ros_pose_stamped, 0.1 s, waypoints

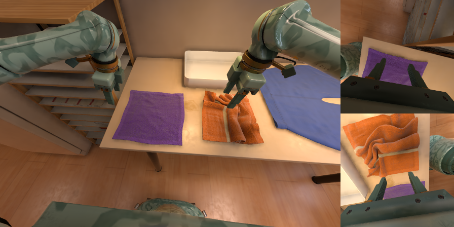R 514 -174 151, 0 8 -100, -100 -1 0, 60. L 511 247 130, -2 20 -98, 100 3 -1, 60. Base. Head 5 55. Camera 212 6 463, 57 5 -82, 9 -100 0
right_pose: {position: {x: 0.5143, y: -0.1743, z: 0.1514}, orientation: {x: -0.711, y: 0.702, z: 0.031, w: 0.028}}
right_gripper: {position: 0.0596}
left_pose: {position: {x: 0.5114, y: 0.2475, z: 0.1302}, orientation: {x: -0.692, y: -0.715, z: -0.064, w: 0.075}}
left_gripper: {position: 0.0598}
base: {forward: 0.0000, left: 0.0000, turn_left: 0.000}
head: {pan: 0.089, tilt: 0.961}

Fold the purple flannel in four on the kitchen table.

right_pose: {position: {x: 0.5579, y: -0.1001, z: 0.1214}, orientation: {x: -0.711, y: 0.702, z: 0.035, w: 0.035}}
right_gripper: {position: 0.0476}
left_pose: {position: {x: 0.5475, y: 0.2356, z: 0.0952}, orientation: {x: -0.686, y: -0.713, z: -0.098, w: 0.107}}
left_gripper: {position: 0.0468}
base: {forward: -0.0001, left: 0.0004, turn_left: 0.000}
head: {pan: 0.092, tilt: 0.958}
